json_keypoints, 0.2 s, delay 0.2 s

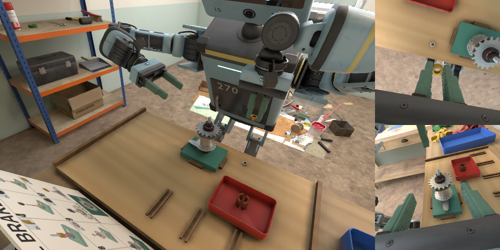R 416 -126 219, -2 94 -34, 100 3 1, 74. L 387 128 214, -1 0 -100, 3 -100 0, 16. Base. Camera 874 200 495, -70 -40 -59, -53 84 6
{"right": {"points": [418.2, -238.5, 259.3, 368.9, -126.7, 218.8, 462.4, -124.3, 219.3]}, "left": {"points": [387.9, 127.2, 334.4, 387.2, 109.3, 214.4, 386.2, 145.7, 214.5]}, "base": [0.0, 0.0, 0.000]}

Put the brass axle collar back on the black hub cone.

{"right": {"points": [418.3, -238.7, 259.3, 368.8, -126.9, 218.8, 462.3, -124.5, 219.3]}, "left": {"points": [409.5, 41.1, 356.2, 413.8, 32.9, 236.2, 402.2, 49.3, 236.3]}, "base": [0.0, 0.1, 0.000]}
